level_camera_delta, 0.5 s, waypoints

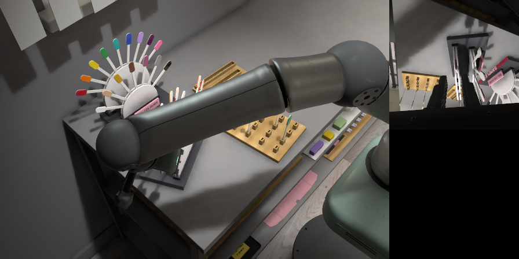R -89 615 449, 17 85 50, -95 0 32, 22. Camera 793, -3 76 65, 100 4 0

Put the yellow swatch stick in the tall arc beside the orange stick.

R594468600481508508500
